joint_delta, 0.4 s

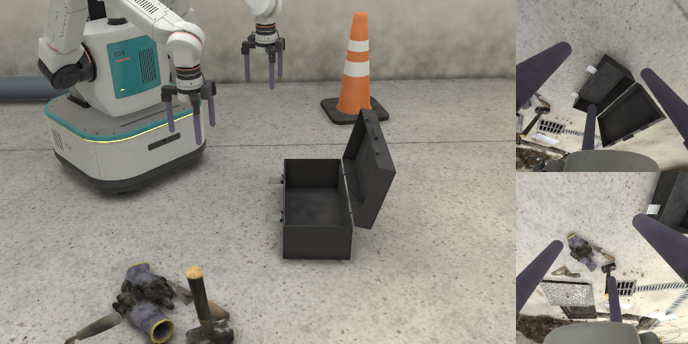R joints 153 -2 12 90 17 -74 33, 623 -139 397, 0 0 -100, -3 100 0, 116. L joints 170 -14 -12 115 37 -68 -1, 498 268 399, 0 0 -100, 0 100 0, 116. Torso joints 13. Camera 1681 -910 1023, -62 59 -51, 70 71 -3

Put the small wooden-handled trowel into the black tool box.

R420539493477400593335489
